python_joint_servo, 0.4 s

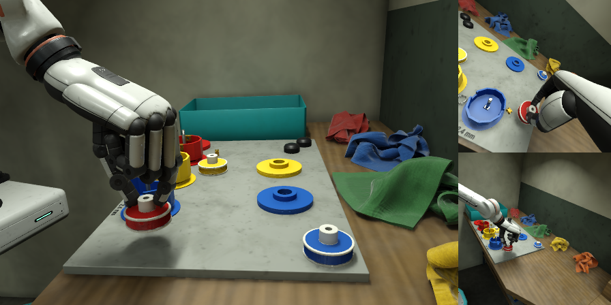R joints 12 0 116 22 40 -62, 597 -28 894, 0 1 -100, 95 30 1, 6, tips 22 47 176, 22 87 178, 9 62 96, -13 57 85, -30 57 77. Torso joints 355. Base. Camera 898 -397 1095, -40 87 -30, 92 40 -5
arm.servo_j([0.214, -0.004, 2.029, 0.380, 0.705, -1.083])
arm.gripper.move(0.006)
arm.move_thumb(0.022, 0.047, 0.176)
arm.move_index(0.022, 0.087, 0.178)
arm.move_middle(0.009, 0.062, 0.096)
arm.move_ring(-0.013, 0.057, 0.085)
arm.move_little(-0.030, 0.057, 0.077)
torso.move(0.355)
base.move(0.000, 0.000, 0.000)

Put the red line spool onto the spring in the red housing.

arm.servo_j([0.062, -0.148, 2.041, 0.165, 0.774, -0.790])
arm.gripper.move(0.000)
arm.move_thumb(0.022, 0.058, 0.173)
arm.move_index(0.024, 0.075, 0.175)
arm.move_middle(0.009, 0.062, 0.091)
arm.move_ring(-0.014, 0.058, 0.081)
arm.move_little(-0.030, 0.058, 0.073)
